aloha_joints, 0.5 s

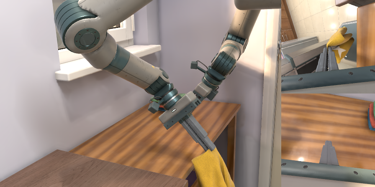R joints 26 28 -99 121 -13 -95 97, 342 -76 855, 56 0 -83, 0 -100 0, 0. L joints 58 33 -125 112 -93 60 -13, 168 174 862, -67 0 -74, 74 0 -67, 3. Torso joints 943. Base. Camera -99 1024 1285, 48 -83 -27, -87 -49 -5
[1.019, 0.577, -2.174, 1.955, -1.619, 1.044, -0.228, 0.03, 0.447, 0.484, -1.736, 2.117, -0.228, -1.659, 1.697, 0.00, 0.943, 0.000, 0.000, 0.000]

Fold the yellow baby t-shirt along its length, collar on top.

[0.984, 0.558, -2.171, 1.877, -1.610, 1.033, -0.281, 0.05, 0.447, 0.484, -1.736, 2.116, -0.228, -1.659, 1.697, 0.00, 0.943, 0.000, 0.000, 0.000]
